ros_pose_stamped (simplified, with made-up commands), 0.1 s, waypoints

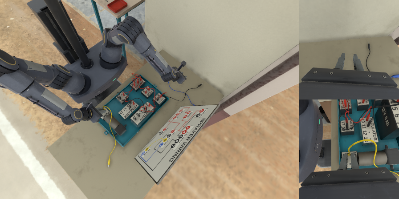R 330 -150 87, 0 56 -83, 100 1 0, 10. L 526 394 89, 14 72 -68, 98 -20 0, 26. Base. Camera 689 -186 946, -22 31 -93, 73 68 5
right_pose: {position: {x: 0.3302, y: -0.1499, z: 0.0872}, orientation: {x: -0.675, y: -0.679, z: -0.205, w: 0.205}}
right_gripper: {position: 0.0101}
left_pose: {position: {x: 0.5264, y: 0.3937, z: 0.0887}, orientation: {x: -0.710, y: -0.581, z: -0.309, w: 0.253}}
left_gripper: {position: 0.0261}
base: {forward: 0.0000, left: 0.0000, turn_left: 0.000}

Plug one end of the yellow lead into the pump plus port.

right_pose: {position: {x: 0.3302, y: -0.1495, z: 0.0786}, orientation: {x: -0.675, y: -0.679, z: -0.205, w: 0.205}}
right_gripper: {position: 0.0000}
left_pose: {position: {x: 0.5948, y: 0.4268, z: 0.0685}, orientation: {x: -0.699, y: -0.567, z: -0.339, w: 0.275}}
base: {forward: 0.0006, left: -0.0001, turn_left: 0.000}
